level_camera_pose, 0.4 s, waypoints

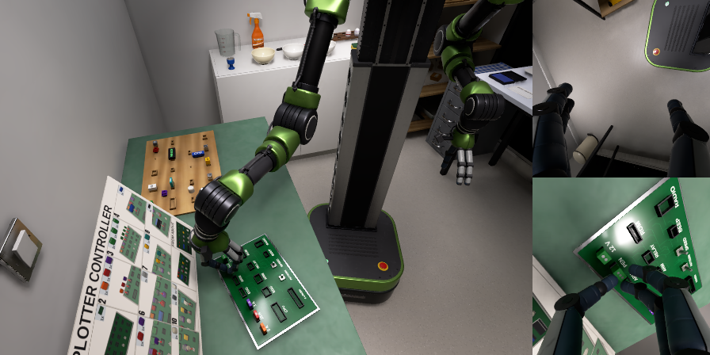R -129 703 409, 27 96 -5, 96 -27 1, 8, tips 0 -13 143, 12 18 147, -12 5 143. L 589 701 735, -5 93 -36, 12 37 92, 126, tips 0 75 145, 12 -74 147, -12 -74 147. Base. Camera 1594, -3 69 72, 100 4 0
R468676352527596495596473501008t500500500i500500500m500500500 L647675434495593464512537592126t500500500i500500500m500500500 B500500500

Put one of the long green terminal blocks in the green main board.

R458666366521598498598480506018t500495503m500511503
